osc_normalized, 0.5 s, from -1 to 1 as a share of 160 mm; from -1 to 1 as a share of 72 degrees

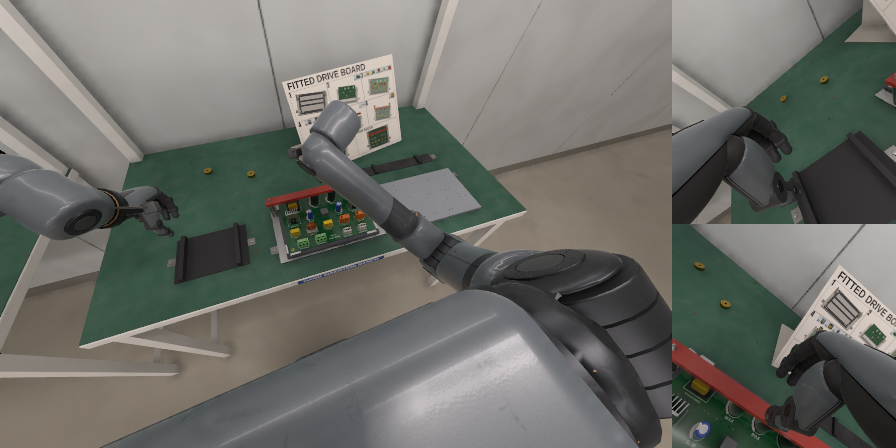R 574 -148 140, 0 2 -100, 100 -4 0, 37, tips 17 20 124, 26 73 125, 6 73 125, -13 40 66. L 527 229 149, 0 0 -100, -100 6 0, 35, tips 17 -21 124, 26 -72 125, 6 -72 125, -13 -40 66. Base. Head -21 56. Camera 116 -26 579, 52 -20 -83, -36 -93 0

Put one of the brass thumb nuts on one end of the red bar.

[0.000, 0.000, 0.000, 0.000, 0.000, 0.000, 0.22, 0.000, 0.000, 0.000, 0.000, 0.000, 0.000, 0.000, 0.000, 0.000, 0.000, 0.000, 0.000, 0.000, 0.000, 0.000, 0.000, 0.000, 0.000, 0.28, 0.000, 0.000, 0.000, 0.000, 0.000, 0.000, 0.000, 0.000, 0.000, 0.000, 0.000, 0.000, 0.241, 0.000, -0.003, 0.000, 0.000]
